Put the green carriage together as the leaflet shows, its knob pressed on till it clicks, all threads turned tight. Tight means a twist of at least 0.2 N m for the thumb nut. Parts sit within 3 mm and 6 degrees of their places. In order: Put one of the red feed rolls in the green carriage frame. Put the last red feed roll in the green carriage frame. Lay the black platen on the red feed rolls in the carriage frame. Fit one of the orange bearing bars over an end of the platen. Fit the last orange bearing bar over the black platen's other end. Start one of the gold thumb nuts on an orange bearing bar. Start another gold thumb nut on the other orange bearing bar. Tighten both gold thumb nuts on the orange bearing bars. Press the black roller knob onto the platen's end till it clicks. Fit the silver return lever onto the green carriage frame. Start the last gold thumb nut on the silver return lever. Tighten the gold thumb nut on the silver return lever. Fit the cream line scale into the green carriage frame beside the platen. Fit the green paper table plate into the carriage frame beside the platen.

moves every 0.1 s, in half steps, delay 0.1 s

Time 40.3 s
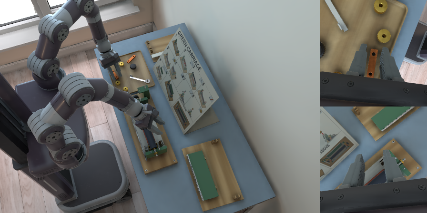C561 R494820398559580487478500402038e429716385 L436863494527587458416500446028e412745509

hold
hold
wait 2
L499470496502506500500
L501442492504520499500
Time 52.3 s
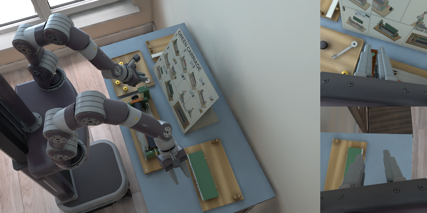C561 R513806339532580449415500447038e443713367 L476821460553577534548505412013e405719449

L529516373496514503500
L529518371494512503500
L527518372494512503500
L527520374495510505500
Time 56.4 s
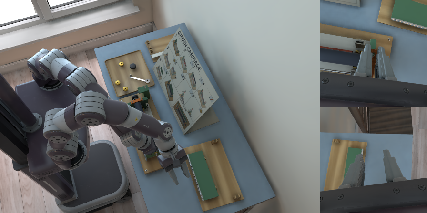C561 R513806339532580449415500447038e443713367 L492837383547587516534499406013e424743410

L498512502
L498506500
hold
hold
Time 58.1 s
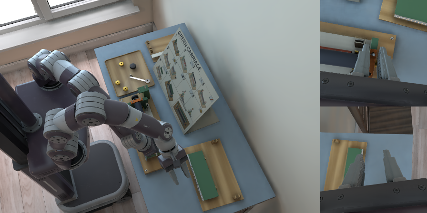C561 R513806338532580449415500447038e443713367 L491840384547587516534499406019e425745409

R493498507500500500503 L457460594504488497500
R483504533506500499500 L450474612506486497500
R470508564512500498500 L447480616506484497500
R457514592516500497500 L445480619506482497500
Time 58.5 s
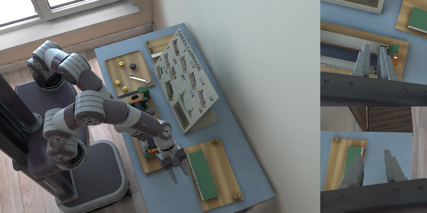C561 R511806341532581450415501447041e442713368 L484831401547585521541500409019e419732418

R448518610518500499500 L443480619506482497500
R445520617520500501500 L443482619506480497500
R445520619521498503500 L445482619506478497500
R445522619521498505500 L445482619506476499500
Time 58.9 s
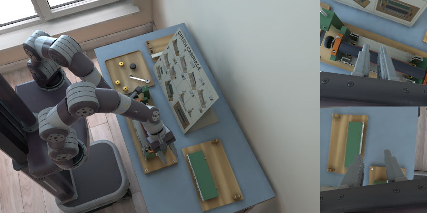C561 R501810364533586461415509448041e435711375 L472827427546583530552501415019e412723430

R443522619521498505500 L445482619506474499500
R443520619519496507500 L445482619506472497500
R443520617520496509500 L443484619504470497500
R443522617520498509500 L441494619504466499500
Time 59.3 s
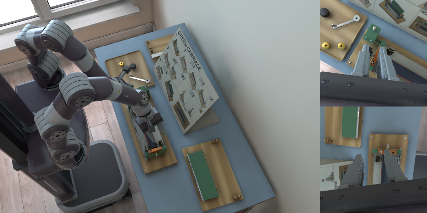C561 R489815390531591474416513447041e431710382 L461824452541582540567502426019e404717442

R443522617518500509500 L441504617504462499500
R443522617516500511500 L443510617504460499500
R443520617516500513500 L443516617504458499500
R443520617514502514500 L440518615504454497500
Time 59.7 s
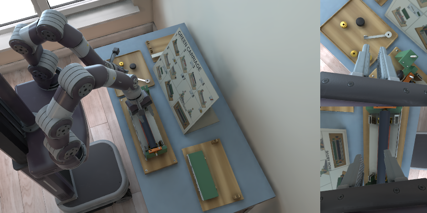C561 R477820415525596485415514449041e430712392 L449824478530581551584503446019e400716452

R443520617513506514500 L440516614504452497500
R443520617513508514500 L440518614504452499500
R442520615513508514500 L440518614504452499500
R442520615513510514500 L440518612502452500500
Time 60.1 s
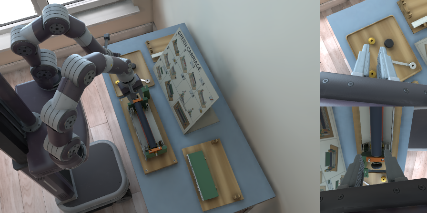C561 R464824440515599492412510453041e429718405 L436829504512580559598502478019e402720462

R444526611511512514500 L439518610502454498500
R453554593508512513500 L444516601504460497500
R461582571506510511500 L452512587502466500500
R470592552506508509500 L466508563502474500500
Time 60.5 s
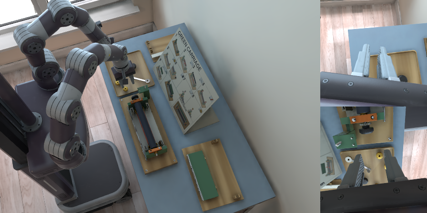C561 R453832464505600497408504461041e428728419 L424833528493580560599501511019e403725477

R478586540505506505500 L478504538502484500500
R484566527505504503500 L489500518502492500500
R489544518 L495498505
R493520507502502502500
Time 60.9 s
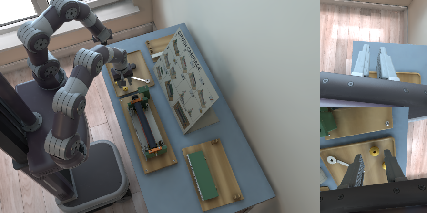C561 R447850473501600499406500466041e429743429 L418835538485580558597500524019e404727484

hold
R500500498
hold
hold
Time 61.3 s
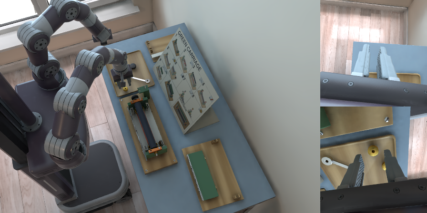C561 R447853475500600500406500466041e429745430 L418835538485580558597500525019e404727484

hold
L499496496
L501496494
hold
hold
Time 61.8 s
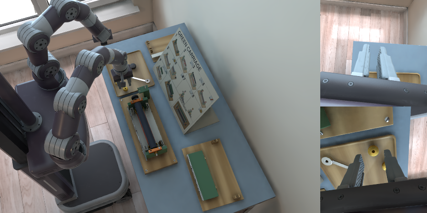C561 R447853475500600500406500466041e429745430 L419835538485580558597500524019e404727483

hold
R498510500
R498522502
R498534502
R498538502
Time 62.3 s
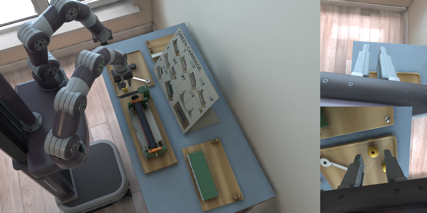C561 R447856475500600500406500466041e429747431 L419835538485580558597500525019e404727483

R500534500
R500524498
R499514496
R498504498
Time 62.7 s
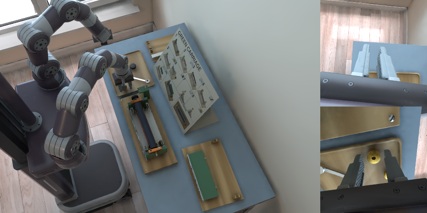C561 R447863476500600500406499466041e430753433 L419835538485580558597500524019e404727483

R498500498
hold
R500498498500500500460
hold
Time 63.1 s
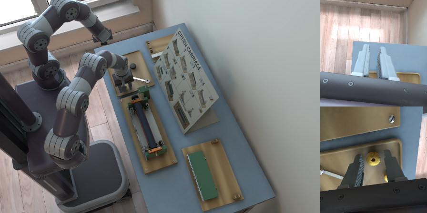C561 R447864476500600500406500466041e430754434 L419835538485580558597500524019e404727483

hold
hold
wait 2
R501470494500498500500
R506438485500494500500
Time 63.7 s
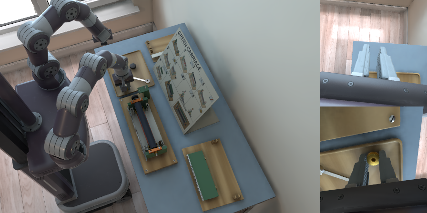C561 R447864476500600500406500466024e430754434 L419835538485580558597500525019e404727483

R514412463500484500500
R523398445500476500500
R528390437500474500500
R529392432498474500500
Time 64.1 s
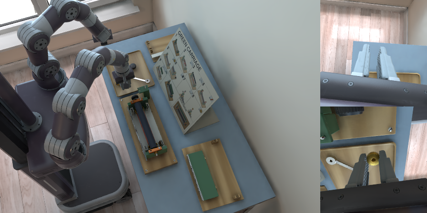C561 R450847469500600501410500456024e430739425 L419835538485580558597500525019e404727483

R534408423498470500500
R538432412498466500500
R544468397498462500500
R550498384498460500500
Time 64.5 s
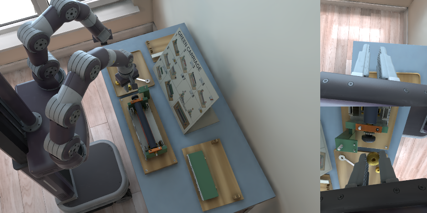C561 R457828453500600501422500437024e431722410 L418835538485580558597500525019e404727483

R553510380498460500500
R553512380498462498500
R553512380500464498500
R550512378500466498500
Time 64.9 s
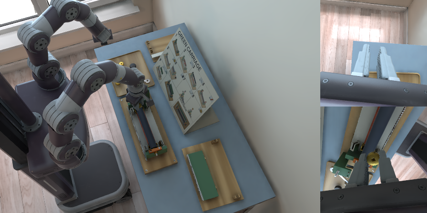C561 R469829428499600501444500417024e437718397 L419835538485580558597500524019e404727483

R552512378498468498500
R553512380498468498500
R548512388498470498500
R542510400498472498500
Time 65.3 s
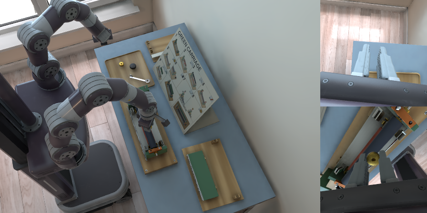C561 R481832402499600501466501406024e444718385 L419835538485580558597500524019e404727483

R532510424498480498500
R522508450498486498500
R510504474
R503500491500498498500
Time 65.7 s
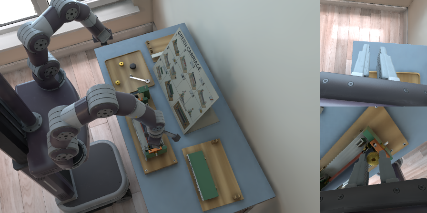C561 R489834386499600500481500402024e450720377 L419835537485580559597500524019e404727483

hold
hold
R504516497
R508532499
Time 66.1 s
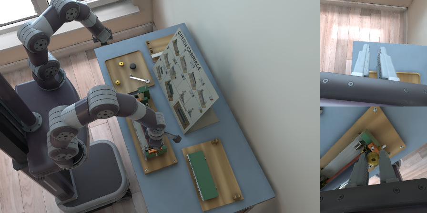C561 R489834385500600500482500402024e450720376 L419835537485580559597500524019e404727483

R506528499
R500518498
R498512498
R498510498
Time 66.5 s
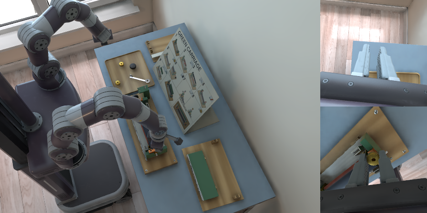C561 R490840385499600500482500402024e454725377 L419835537485580559597500524019e404727483

R498506498
hold
hold
L505502491498480490521
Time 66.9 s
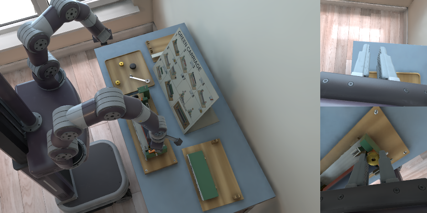C561 R490841385500600500482500402024e454725377 L419835538485580558597500525019e404727483

L511506484496458478500
L516508477495442468500
L520510472494430463500
L521512470494422464500
